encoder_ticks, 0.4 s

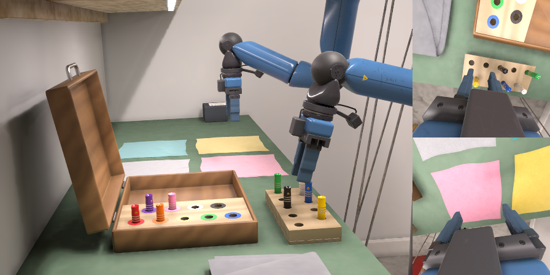R joints 21 0 115 0 -115 -22, 398 -340 161, 0 0 -100, 1 -100 0, 94. L joints 8 -26 131 2 -90 -8, 324 243 133, 26 0 -97, 0 -100 0, 36. Torso joints 800. Base. Camera 583 1243 449, -6 -97 -22, -100 7 -4
2291,2050,3358,2048,738,1800,94,2142,1747,3542,2073,1024,1958,36,800,0,0,2048

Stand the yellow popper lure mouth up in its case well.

2290,2050,3358,2047,738,1801,94,2190,1667,3522,2084,1121,1907,36,800,0,0,2048
